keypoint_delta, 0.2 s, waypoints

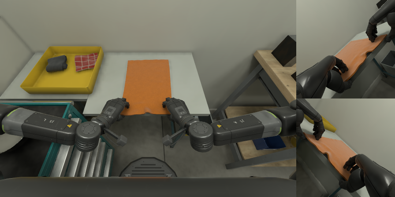R 90 524 280, -14 91 39, -31 -41 86, 38, tips 15 22 125, 21 75 126, 3 75 126, -13 71 121, -28 73 109. L -110 523 279, 14 91 39, -32 41 -85, 31, tips 15 -25 125, 21 -70 126, 4 -72 126, -13 -68 121, -28 -69 109. Base. Head 0 55. Camera 529, 0 83 56, 100 0 0

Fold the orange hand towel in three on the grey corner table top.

R499499498497497506503505490t500504500i500493500m501494500r500495500l500495500 L500498498503497507496506489t500495499i500508499m500506499r500505500l500505500 B500500500
